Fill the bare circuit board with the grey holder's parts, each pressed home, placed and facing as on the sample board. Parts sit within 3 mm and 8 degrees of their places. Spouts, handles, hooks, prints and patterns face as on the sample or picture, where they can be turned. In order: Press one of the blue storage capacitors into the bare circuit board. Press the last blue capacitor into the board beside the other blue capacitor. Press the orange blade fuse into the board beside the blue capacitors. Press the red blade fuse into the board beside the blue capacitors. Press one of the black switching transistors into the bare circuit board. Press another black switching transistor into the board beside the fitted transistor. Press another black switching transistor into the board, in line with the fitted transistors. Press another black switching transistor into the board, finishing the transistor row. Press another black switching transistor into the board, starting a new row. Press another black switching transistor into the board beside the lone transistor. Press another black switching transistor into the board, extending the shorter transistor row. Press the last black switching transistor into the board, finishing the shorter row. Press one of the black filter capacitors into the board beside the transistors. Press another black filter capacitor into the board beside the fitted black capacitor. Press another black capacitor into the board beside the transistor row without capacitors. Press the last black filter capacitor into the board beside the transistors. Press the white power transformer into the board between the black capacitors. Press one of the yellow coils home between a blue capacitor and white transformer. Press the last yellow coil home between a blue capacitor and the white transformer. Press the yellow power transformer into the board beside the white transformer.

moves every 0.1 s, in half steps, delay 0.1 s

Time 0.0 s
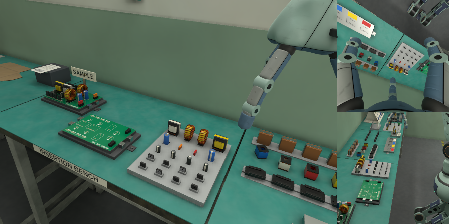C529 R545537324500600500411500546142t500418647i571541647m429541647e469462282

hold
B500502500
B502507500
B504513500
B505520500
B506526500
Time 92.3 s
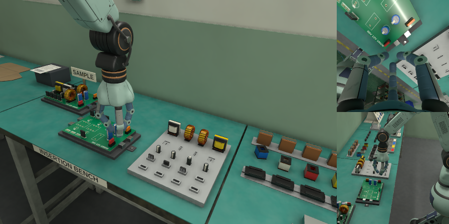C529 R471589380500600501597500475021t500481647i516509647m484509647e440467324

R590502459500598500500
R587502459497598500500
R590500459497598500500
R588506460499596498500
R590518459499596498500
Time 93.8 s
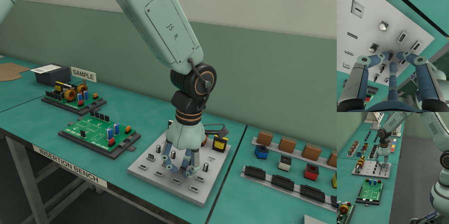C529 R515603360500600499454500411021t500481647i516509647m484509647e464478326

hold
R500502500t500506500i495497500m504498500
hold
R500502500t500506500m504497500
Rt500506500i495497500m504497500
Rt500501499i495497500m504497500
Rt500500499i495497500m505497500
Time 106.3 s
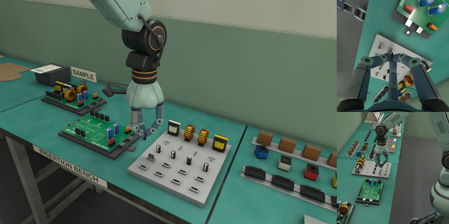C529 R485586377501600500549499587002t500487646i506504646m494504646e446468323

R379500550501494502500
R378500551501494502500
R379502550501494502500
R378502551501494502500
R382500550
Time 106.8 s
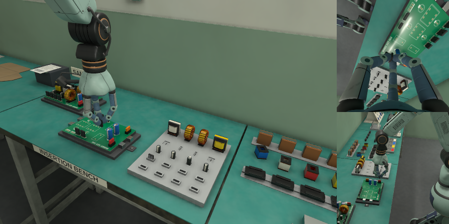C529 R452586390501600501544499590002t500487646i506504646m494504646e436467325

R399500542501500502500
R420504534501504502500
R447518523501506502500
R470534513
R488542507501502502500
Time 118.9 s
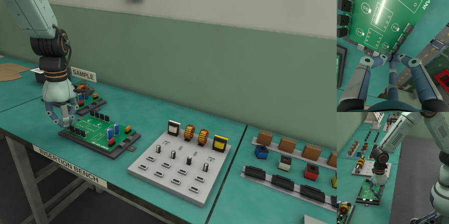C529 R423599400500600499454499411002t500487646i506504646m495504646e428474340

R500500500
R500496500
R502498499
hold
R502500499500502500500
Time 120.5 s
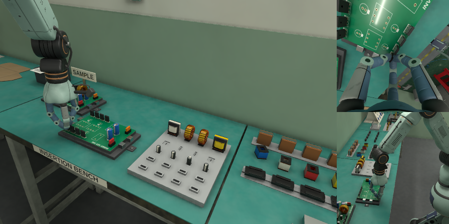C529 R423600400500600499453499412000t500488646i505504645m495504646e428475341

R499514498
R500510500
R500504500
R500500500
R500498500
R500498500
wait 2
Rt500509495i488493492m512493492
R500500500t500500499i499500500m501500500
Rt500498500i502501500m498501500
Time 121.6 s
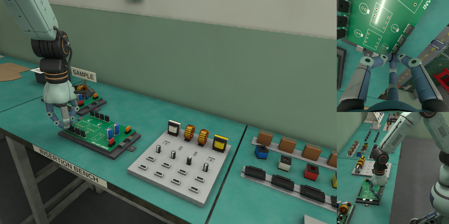C529 R423600400500600498453498412000t500488646i506504645m495504646e428475341

Rt500496500i503502500m497502500
Rt500493500i508504500m491505500
Rt500493500i508504500m491504500
Rt500498500
R500498500
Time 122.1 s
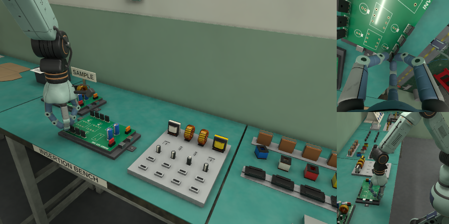C529 R423600400500600498453498412017t500480646i512507646m488508646e428475341

R500492500
R502480499t500501501i501500501
R512462496500506500500
R530452492500514500500
R556458487500524500500
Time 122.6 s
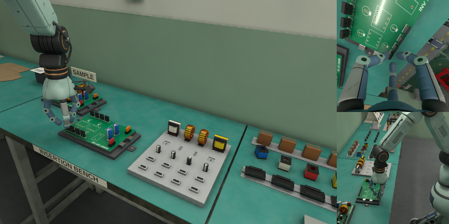C529 R424595400500600499452499413021t500481647i516509647m484509646e428473338

R581472481500534500500
R603486476499542498500
R613496474499544498500
R621500473500546497500
R622500472500548497500
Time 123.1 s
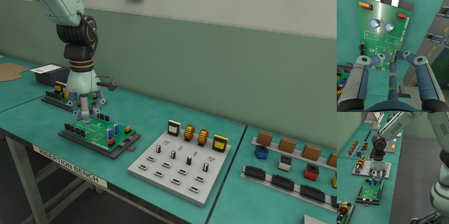C529 R447589395499600499426498432021t500481647i516509647m484509646e435469331

R621500470500548497500
R619500471500546497500
R619500471500544497500
R615504472499542498500
R599514477499536498500
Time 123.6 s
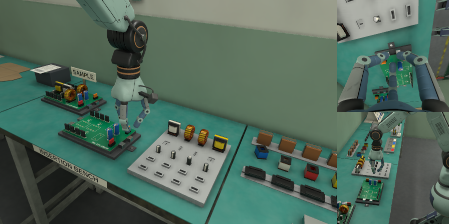C529 R480589387499600500405499470021t500481647i516509647m484509646e446471329

R577528482502532499500
R550542489502522499500
R530550492500512497500
R513546497
R503536500499502498500
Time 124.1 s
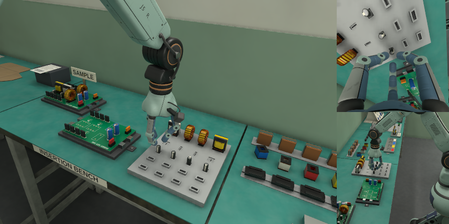C529 R498597383499600500400499495021t500481647i516509647m484509646e456477333

R498524501
R499514498
hold
hold
Rt500502500i498499500m501500500
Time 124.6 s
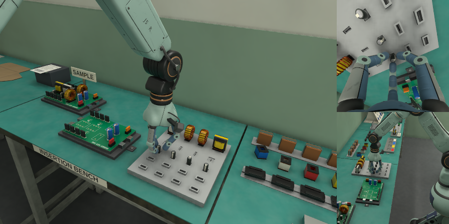C529 R499603382500600500400500496021t500481647i516509647m484509646e458480335

R498502501t500506500i495497500m504498500
hold
R500502500t500506500i495497500m504497500
Rm504497500
Rt500503498i495498497m503498498
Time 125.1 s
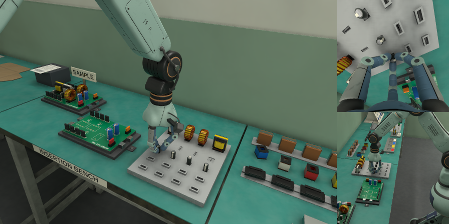C529 R498603383500600500400500496011t500487647i512507647m488507647e458480335

Rt500506496i491495494m507496495
Ri492495495
hold
Rm507497497
hold
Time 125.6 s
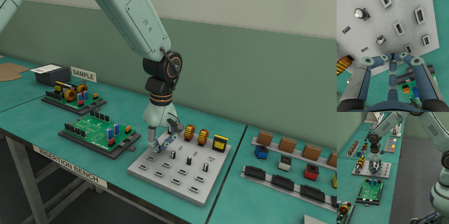C529 R498603383500600500400500496009t500488646i510506646m488507646e458480335

hold
R500488500
R498472501
R489446506
R477428513500502500500
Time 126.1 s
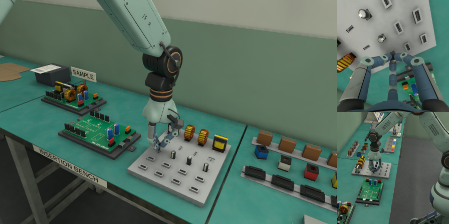C529 R498599383500600500400500496009t500488646i510506646m488507646e457479334

R457434526
R435456540500502500500
R417480553t500506497i492495496m508496496
R407494559498496501500
R402500560
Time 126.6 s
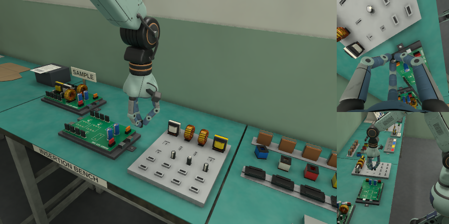C529 R482587393501600500400501497009t500488646i510506646m488507646e447473331

R399500560501496502500t500505498i493496496m507497497
R398500561501496502500t500506497i492495495m508496496
R403504557501496502500t500507497i491494495m509495495
R418518551501500502500m510495495
R435532540501504502500t500508496i490494494
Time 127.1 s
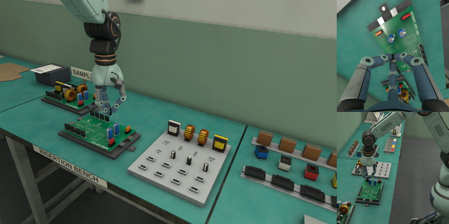C529 R455587408501600500400501493008t500489646i510506646m488507646e439475338

R456542528500504500500t500506497i492495496m508496496
R474546515500504500500i493496496m507496496
R488534507t500505498m507497497
R497522502
R500512500
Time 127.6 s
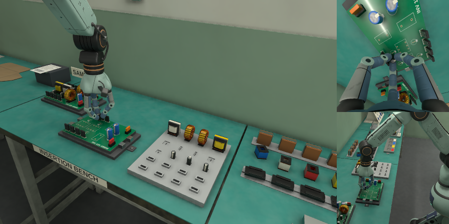C529 R446597414501600499400501496009t500488646i510506646m488507646e436481346

hold
R502500499
hold
hold
hold
R500502500500496500500
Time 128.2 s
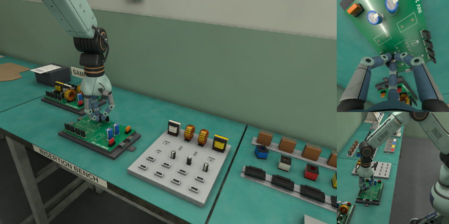C529 R446598414500600500400500496009t500488646i510506646m488507646e436481347

R502504499500494500500
R502504499
R500504500
R500506500
R500506500
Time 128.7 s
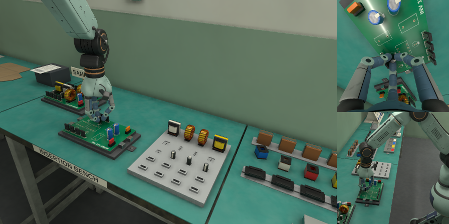C529 R446599414500600500400500493009t500488646i510506646m488507646e436482347

hold
hold
hold
R500506500t500509495i489493493m512493493
R500512500t500514492i483490489m517490489
R500514500m517490489
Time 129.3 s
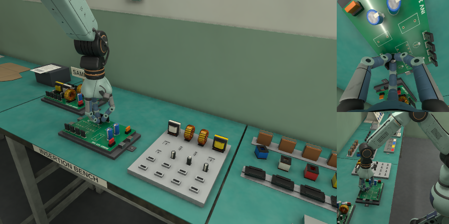C529 R446600414500600500400500494008t500489646i510505646m489507646e436482348

R499516498t500515492i480489487m520489487
R500510500t500517490i478488485m522488485
R500502500t500519489i476487483m524487483
R500500500
R500498500m524486483
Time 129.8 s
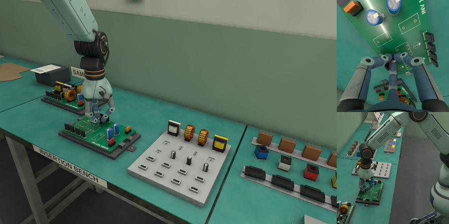C529 R447601413500600500400500494007t500490645i510505645m489506645e437482348

Rt500516490i478488485m521488485
Rt500512493i483491489m517490489
hold
R500498500
hold
Rt500514492i482490488m518490488
Rt500507497i490495495m510495495
R500500500t500499500i499500500m501500500
Rt500498500i502501500m498501500
Rt500497500i502501500m498501500
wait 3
R500490500t500499500i502501500m498501500
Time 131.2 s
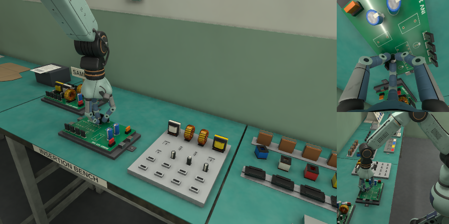C529 R447601413500600500400500494013t500486646i512507646m487508646e437482348

R502474499
R511450494t500498500m499500500
R523434487500498500500t500497500i502501500m499500500
R543442474500496500500i502501500
R564460461
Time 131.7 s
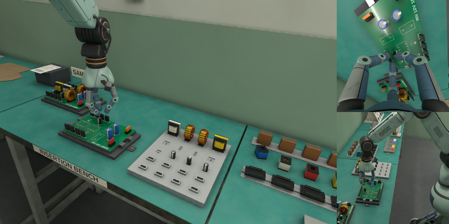C529 R450589412501600500400501493018t500483646i515508646m485508646e437478343

R583480451m499501501
R594494445500502500500
R601500440500504500500
R601500440500506500500i500501500
R601500440499506498500t500499501
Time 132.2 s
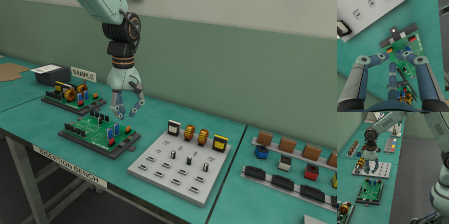C529 R474586397500600500400500494020t500482646i516509646m484509647e443473334

R601502440499506498500
R601514440
R597530443500504500500
R582550452500500500500
R566562462
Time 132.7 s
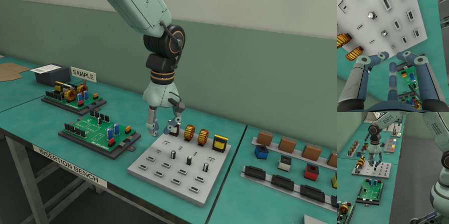C529 R501590382499600501400499498021t500481647i516509646m484509647e453475330

R545556473499496498500
R526544485
R511530494
R503518498
R500508500
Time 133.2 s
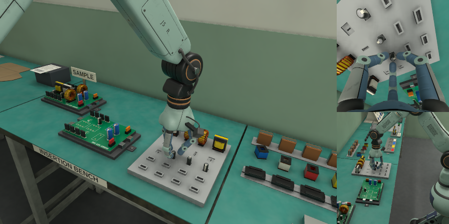C529 R509602377499600500400499496021t500481647i516509646m484509647e462481333

hold
hold
hold
R500500500t500506500i497498501m505497500
R500502500
Rt500506500i496497500m505497500
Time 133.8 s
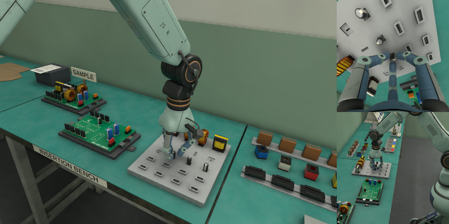C529 R509603377500600500400500496017t500484647i515509647m486508647e463482333

Rt500502499i497498499
Rt500505498i494497497m505497497
Rt500507496i491495495m509495495
Rt500507497
hold
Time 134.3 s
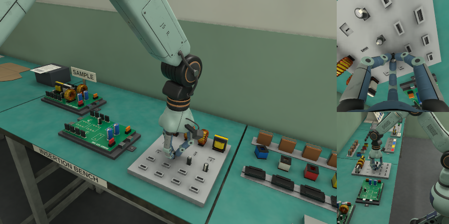C529 R509603377500600500400500496009t500488646i511507646m489506646e463482333

hold
hold
R500488500i492495496
R498472501m509495495
R491446505t500507497
R477428513500502500500
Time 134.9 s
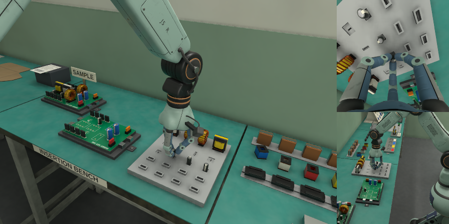C529 R509600377500600500400500496009t500488646i511507646m489506646e462480332

R457434526500504500500
R436456539i491495495m509494495
R418478551t500507496i490494494m510494494
R404494556500498500500
R400500557500496500500i490494495
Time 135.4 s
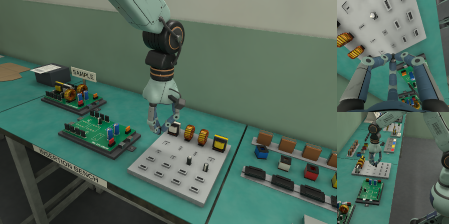C529 R496587385500600500400500498008t500489646i511507646m490506646e451473330

R401500555501496502500t500508496
R403500557500496503500
R401500558500496503500
R399502560500496500500
R400502557500496500500
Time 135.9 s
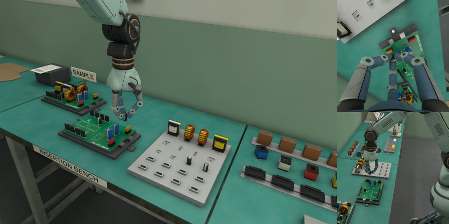C529 R469586400500600500400500494008t500489646i511506646m490506646e442474335

R401500558501496502500
R404502556
R417516549501502502500
R434532538501506502500
R458544524501506502500
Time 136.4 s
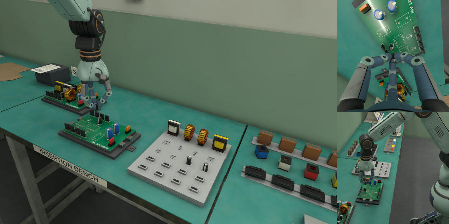C529 R442588415500600500400500492008t500489646i511506646m490506646e434478343

R475544514500504500500
R489534506
R497522502
hold
R502504499
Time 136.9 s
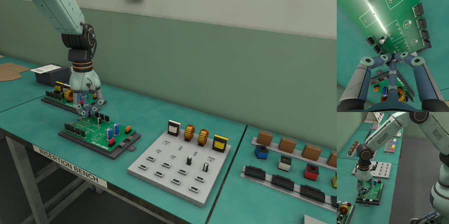C529 R436598419500600499400500496008t500489646i511506646m490506646e432483350

hold
hold
hold
R500502500
R502504499
R502506499
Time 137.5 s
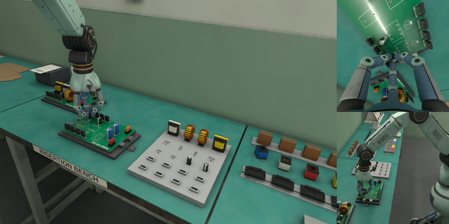C529 R436598419500600500400500496008t500489646i511506646m490506646e432483350

R502506499
R500506500
R500506500
hold
hold
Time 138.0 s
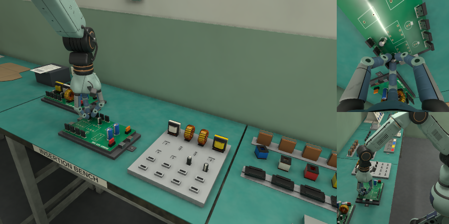C529 R436599419500600500400500496008t500489646i511506646m490506646e432484350

R500500500
R500496500
R500496500500498500500i489494494
R500498500
R500502500500498500500
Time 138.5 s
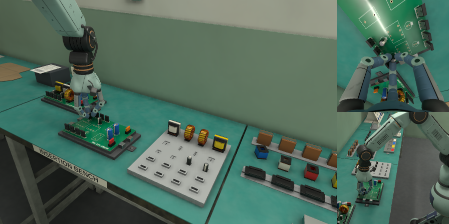C529 R436599419500600500400500495008t500489646i511506646m490506646e432483350

hold
R500504500
R500506500
hold
hold
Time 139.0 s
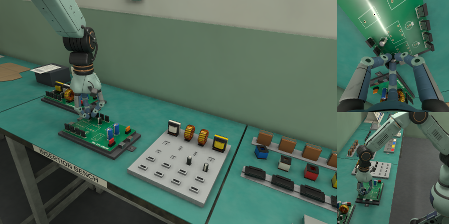C529 R436599419500600500400500494008t500489646i511506646m490506646e432484350

R500500500
R500498500
R499498498500502500500
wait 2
R500502500
R500504500
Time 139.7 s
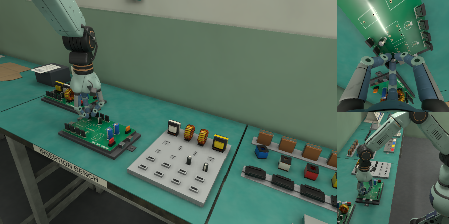C529 R436599419500600500400500495008t500489646i511506646m490506646e432483350

R500506500
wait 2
R500500500
R500498500
R498498501
R500498503
hold
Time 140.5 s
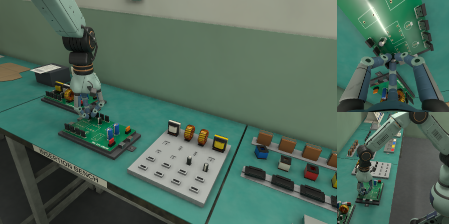C529 R436599419500600500400500495008t500489646i511506646m490506646e432483350

R500502500
R500504500
R500506500
hold
hold
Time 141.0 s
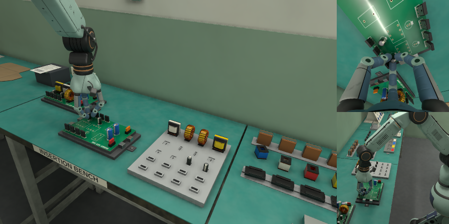C529 R436599419500600500400500495008t500489646i511506646m490506646e432484350

R500500500
R500498500
R502498499
hold
hold
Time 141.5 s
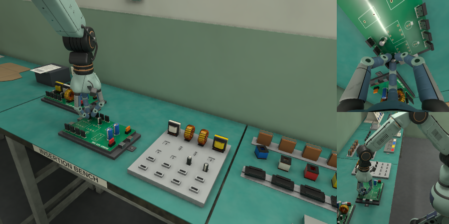C529 R436599419500600500400500495008t500489646i511506646m490506646e432483350

R500502500
R500504500
R500506500
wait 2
R500502500
R500498500
R500498500
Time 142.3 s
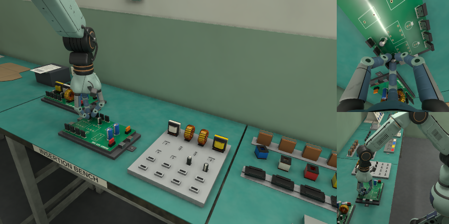C529 R436599419500600500400500495008t500489646i511506646m490506646e432484350

R500498500500502500500
R500500500
R500502500
R500504500
R500506500
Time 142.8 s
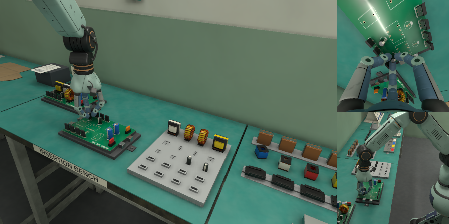C529 R436599419500600500400500496008t500489646i511506646m490506646e432483350

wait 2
R500502500
R500498500
R499498498500502500500
R497498500
R498500501500502500500
R500502500
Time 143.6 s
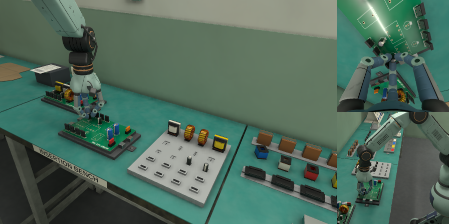C529 R436599419500600500400500497008t500489646i511506646m490506646e432483350

R500504500
R500506500
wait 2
R500500500
R500498500
R502498499
